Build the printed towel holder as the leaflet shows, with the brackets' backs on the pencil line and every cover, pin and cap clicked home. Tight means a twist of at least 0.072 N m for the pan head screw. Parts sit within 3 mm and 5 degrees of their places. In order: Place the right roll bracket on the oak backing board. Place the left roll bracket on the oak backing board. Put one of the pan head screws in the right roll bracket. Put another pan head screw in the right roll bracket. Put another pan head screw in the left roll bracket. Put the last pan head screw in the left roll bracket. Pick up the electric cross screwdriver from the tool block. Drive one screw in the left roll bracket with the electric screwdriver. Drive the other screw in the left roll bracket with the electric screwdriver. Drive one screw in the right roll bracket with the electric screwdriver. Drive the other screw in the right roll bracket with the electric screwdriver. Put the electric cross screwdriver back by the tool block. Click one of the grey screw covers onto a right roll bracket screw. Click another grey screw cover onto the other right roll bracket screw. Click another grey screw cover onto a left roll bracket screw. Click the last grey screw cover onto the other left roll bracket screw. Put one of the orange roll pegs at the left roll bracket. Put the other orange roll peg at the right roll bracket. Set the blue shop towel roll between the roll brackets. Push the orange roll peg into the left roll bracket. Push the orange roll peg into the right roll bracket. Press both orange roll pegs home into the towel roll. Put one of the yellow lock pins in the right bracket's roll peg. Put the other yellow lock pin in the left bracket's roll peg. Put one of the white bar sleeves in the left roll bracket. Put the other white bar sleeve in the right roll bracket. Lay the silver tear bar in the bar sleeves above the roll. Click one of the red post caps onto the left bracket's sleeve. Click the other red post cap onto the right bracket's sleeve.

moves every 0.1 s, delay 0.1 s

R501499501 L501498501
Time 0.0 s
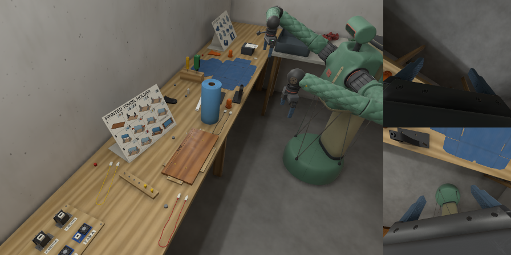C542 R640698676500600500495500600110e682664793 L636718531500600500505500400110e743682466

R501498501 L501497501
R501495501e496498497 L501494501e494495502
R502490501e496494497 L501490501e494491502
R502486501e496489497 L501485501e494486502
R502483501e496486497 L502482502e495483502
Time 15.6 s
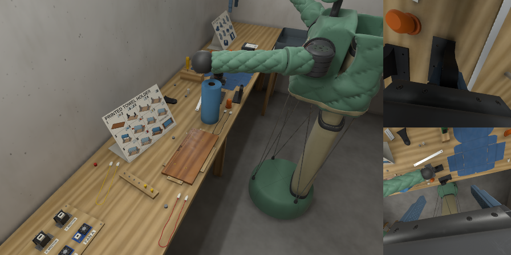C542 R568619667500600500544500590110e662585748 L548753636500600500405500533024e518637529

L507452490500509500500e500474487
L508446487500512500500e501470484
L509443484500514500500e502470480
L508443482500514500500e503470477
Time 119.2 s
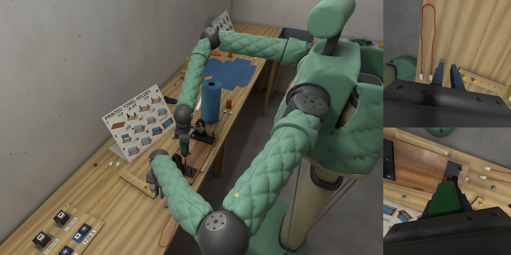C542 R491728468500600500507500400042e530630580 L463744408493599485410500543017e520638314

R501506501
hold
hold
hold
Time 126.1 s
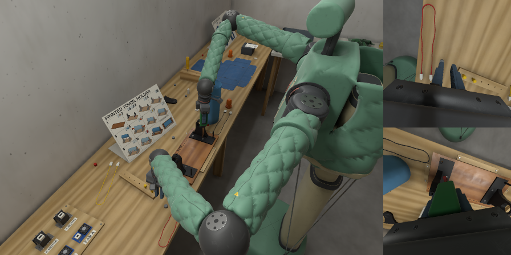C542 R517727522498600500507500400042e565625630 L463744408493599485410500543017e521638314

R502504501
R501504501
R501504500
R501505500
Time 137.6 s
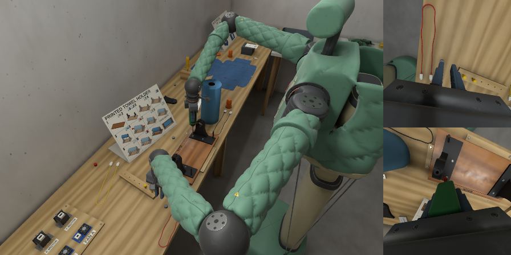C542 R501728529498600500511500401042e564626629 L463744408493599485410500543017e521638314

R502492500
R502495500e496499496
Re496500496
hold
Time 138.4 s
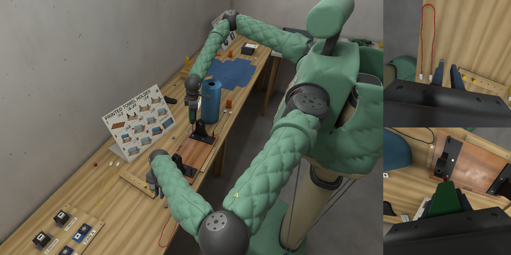C542 R501722531498600500511501401042e567621631 L463744409493599485410500543017e521638314

R501466538499498500500e525484518
R501470548500495500500
R502474553500492500500
R503480554500491500500
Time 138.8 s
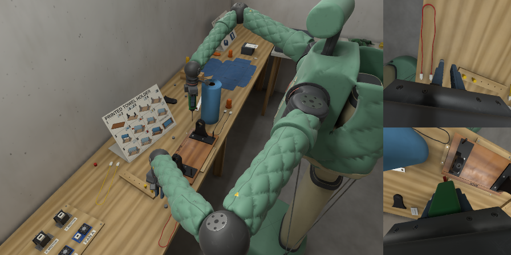C542 R502710549498600499518500402042e581615641 L463744409492599485410500543017e521638314

R503483556500490500500e534497521
R504486555501489500500e532497518
R504487556501488500500e533500518
R505488556500488500500e531505516
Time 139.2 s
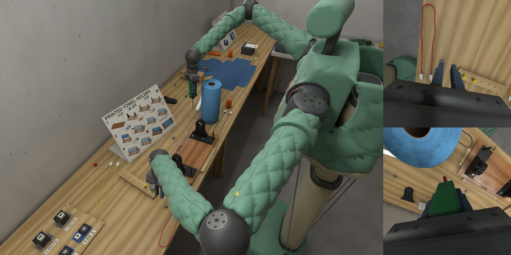C542 R503705573498600499533500406042e598614651 L463744408493599485410500543017e521639314

R505489556500489500500e531503515
R505492556500489501500e528503512
R505492557500489501500
R505493557500489500500
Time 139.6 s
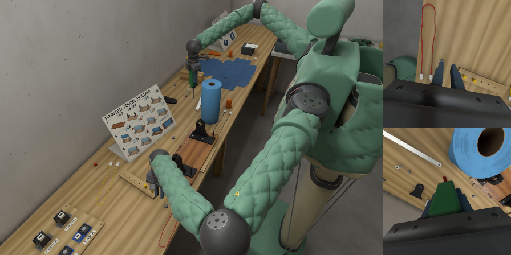C542 R504701597498600498548500412042e614615657 L463744409493599485410500543017e521638314

R506494556501489500500
R506495557501489500500e520506507
R506495557500489500500e516504505
R506495558500488500500e514504504
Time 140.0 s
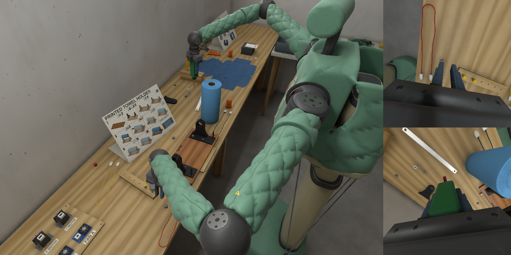C542 R506700620499600498562500421042e625617661 L463744409493599485410500543017e521638314

R506496557500488500500e513507504
R505497557500489500500e509507503
R505498557500489500500e506506502
R506499556501489501500e505507502
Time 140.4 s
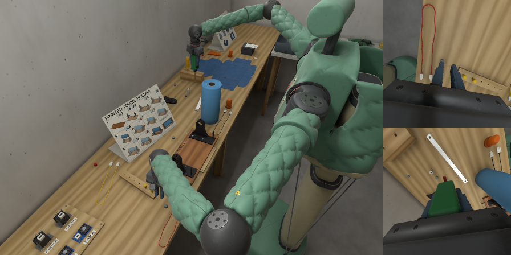C542 R508699644499600498574499433042e632619663 L463744409493599485410500543017e521638314

R506500558501489501500e503506501
R506500557500489500500
R506501557500488500500
R506503555501489500500
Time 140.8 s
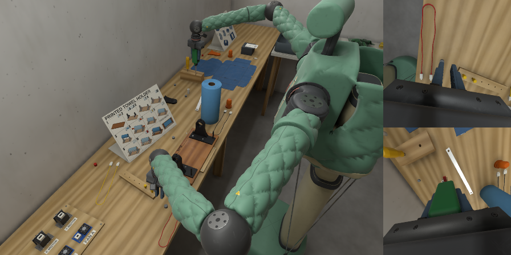C542 R510701668499600497584499446042e636622664 L463744409492599485410500543017e521639314

R506505556501490500500
R505506554500493500500e486506498
R505509551500496500500
R504511545
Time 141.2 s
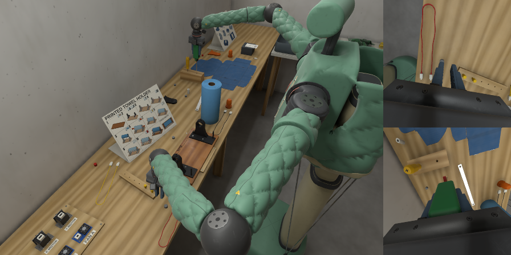C542 R512704691500600497590499456042e634625664 L463744409492599484410500543017e521638314

R504514535
R502512525
R501510515
R501509507
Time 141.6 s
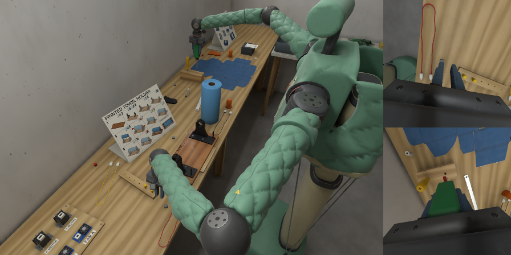C542 R513710703500600497590499456042e631628663 L463744409493598484410500543017e521638314

R502508503
R501503500
hold
hold
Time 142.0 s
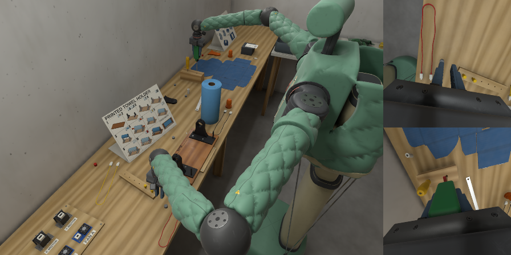C542 R513713704499600498590499456042e631630663 L463744409492599484410500543017e521638314

hold
hold
hold
R501497498
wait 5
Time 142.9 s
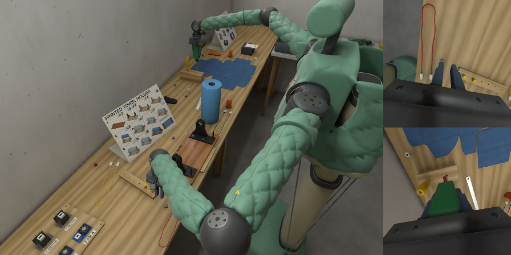C542 R513713704500600498590499456042e631630663 L463744409493599484410500543017e521638314

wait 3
R501502499501500501500
R501508499
R502509499
R501507499500499500500
R501505499
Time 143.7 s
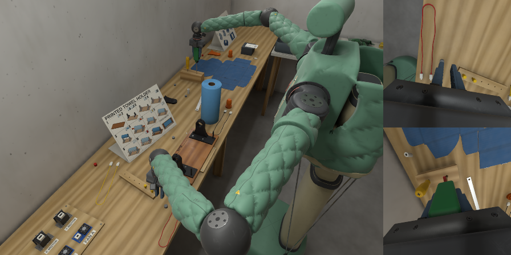C542 R513717704499600498590500456042e631631663 L463744409493599484410500543017e521638314

R501507499
R501512500e484506497
R501518499
R501522499
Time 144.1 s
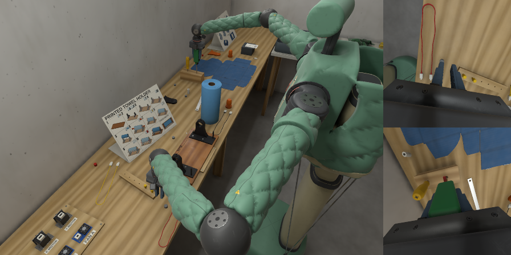C542 R513722704499600499590500457042e629633663 L463744409492599484410500543017e521639314

R501521499
R501517499
R501512498
R501507498
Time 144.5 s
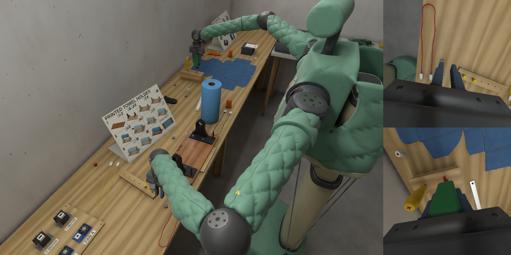C542 R513731704499600499590500457042e628636663 L463744409493599484410500543017e521638314

R500504499
hold
hold
R501498498
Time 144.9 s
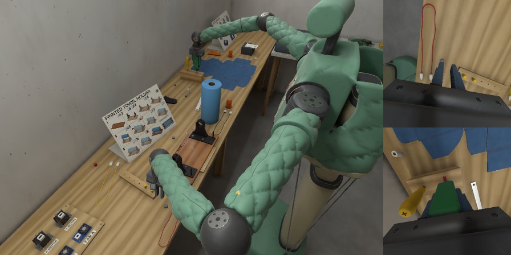C542 R513734704499600499590500456042e627637663 L463744409492599484410500543017e521638314

hold
R501498499500500501516
R501498499
hold
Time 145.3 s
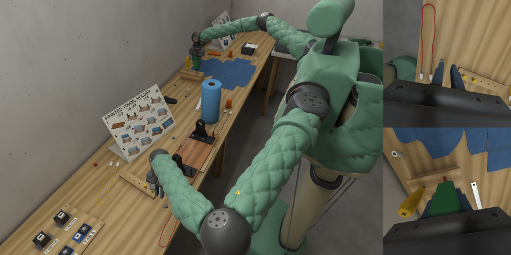C542 R513734704499600499590500457043e627637663 L463744409492599484410500543017e521638314

hold
hold
hold
hold
hold
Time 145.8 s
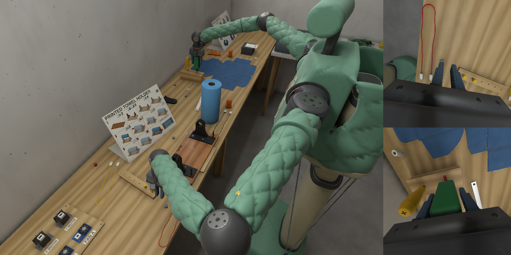C542 R512734704499600499590501456058e627637663 L463744409493599485410500543017e521638314

R502499500
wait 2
R501498500
hold
R501496500
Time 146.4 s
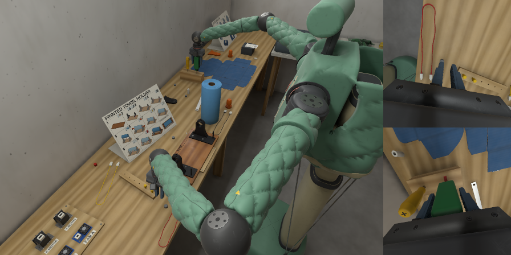C542 R513734704499600499590501456058e627638663 L463744409493599485410500543017e521638314

R501486499
R501472499
R501457499e497485499
R500449499e494481499
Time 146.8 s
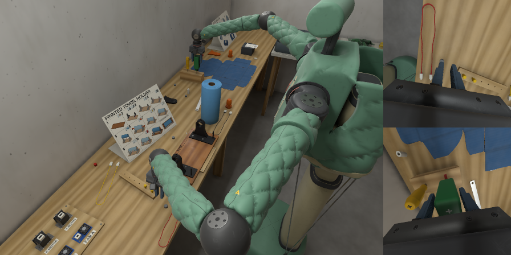C542 R513724704499600499590501456058e629633663 L463744409493599484410500543017e521638314

R493449496501496499500
R483457492503492498500
R470476488506488497500
R460495486508486497474
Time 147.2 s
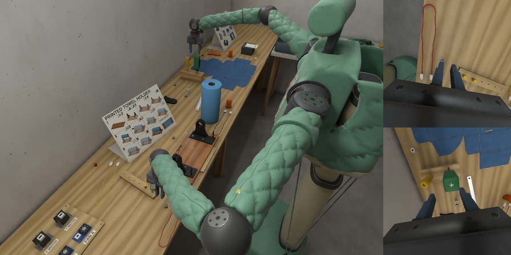C542 R505707701501600503594501466058e624626662 L463744409492599485410500543017e521638314

R457513485508485498500
R459525485508484498500
R466534487508484499500
R469537487509484500500e454518483
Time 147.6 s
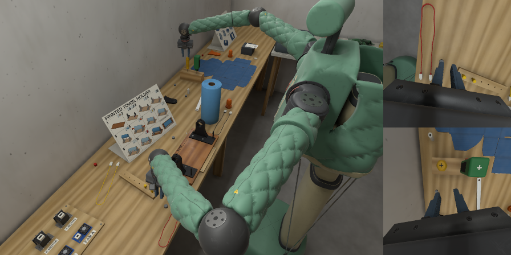C542 R488717695502599515599500488032e607630657 L462744409493599485410500543017e521638314

R473540489509485500500
R474542489509485501500
R477546490508485501500
R480546491508485501500
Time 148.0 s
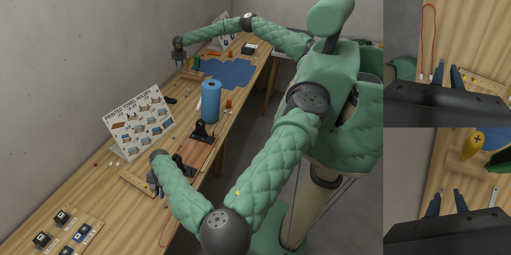C542 R476735691497596527599500510032e595637651 L463744408493599485410500543017e521638314

R482546491507486501500
R485542491506488502500
R489536492505491502500
R493528494503494502500
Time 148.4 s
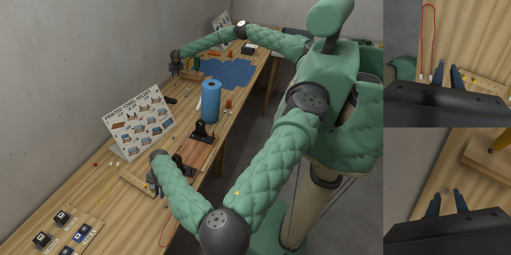C542 R469754687491593534596500527032e588647647 L463744409493599485410500543017e521638314

R495520496502497501500
R498513498501498501500
R499506498e486509490
hold
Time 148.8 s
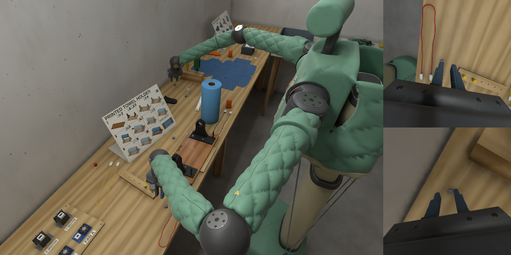C542 R467760686488593536595500531032e585650645 L463744408493599485410500543017e521638314

hold
hold
hold
hold
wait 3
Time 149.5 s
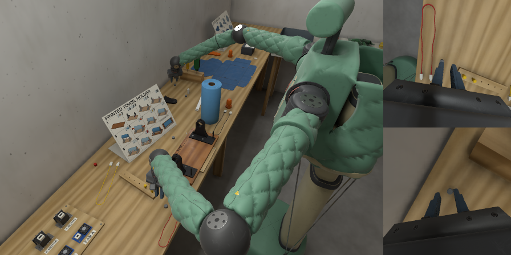C542 R467760686488593536595500531032e585650645 L463744408493599485410500543017e521638314

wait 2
R503506503
R504514506
R504518506
R503515504
R502512502501500500500
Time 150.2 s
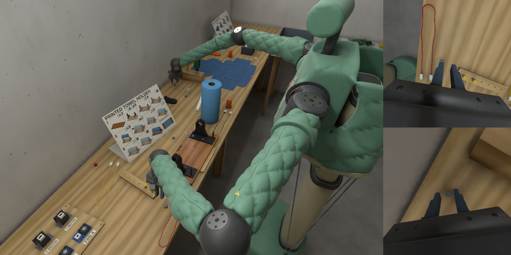C542 R467766688488593535595500531032e584654643 L463744408493599485410500543017e521638314

R502508501
R502504499500500500500
hold
hold
